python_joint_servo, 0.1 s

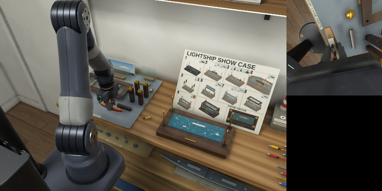R joints -20 34 111 0 34 -68, 386 119 81, 0 0 -100, 100 -5 0, 25. Torso joints 575. Base. Camera -265 -458 877, 65 39 -66, 47 -88 -6
arm.servo_j([-0.346, 0.596, 1.942, 0.005, 0.601, -1.179])
arm.gripper.move(0.025)
torso.move(0.575)
base.move(0.000, 0.000, 0.000)

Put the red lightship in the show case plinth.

arm.servo_j([-0.244, 0.515, 1.939, 0.004, 0.687, -1.023])
arm.gripper.move(0.001)
base.move(0.000, 0.000, 0.001)
